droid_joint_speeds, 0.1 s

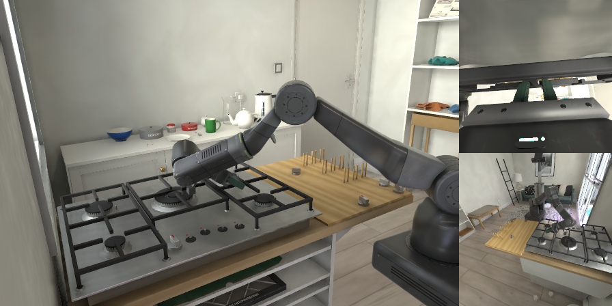R joints -55 68 47 -33 108 -38, 521 370 84, 7 -80 -60, 100 9 0, 24. Torso joints 459. Base. Camera -428 799 519, 88 -37 -30, -40 -92 -4

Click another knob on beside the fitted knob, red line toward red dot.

[-0.02, -0.06, -0.22, 0.19, 0.02, -0.11, 0.78, -0.001, 0.000, 0.000, 0.00]
